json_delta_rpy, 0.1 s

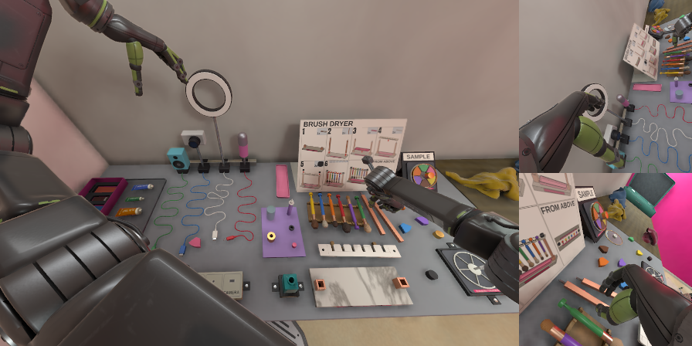R 642 -172 64, 8 6 -99, 53 -85 -1, 21, tips 15 29 124, 23 65 125, 6 65 125, -10 40 66, -21 39 60. L 380 487 473, 0 0 -100, -96 29 -1, 96, tips 15 12 123, 21 -106 124, 4 -106 125, -13 -107 122, -28 -104 102. Base. Head 29 46. Camera 93 42 638, 60 34 -73, 49 -87 0

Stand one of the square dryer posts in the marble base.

{"right": {"position": {"x": 0.7, "y": -0.4, "z": -6.2}}}
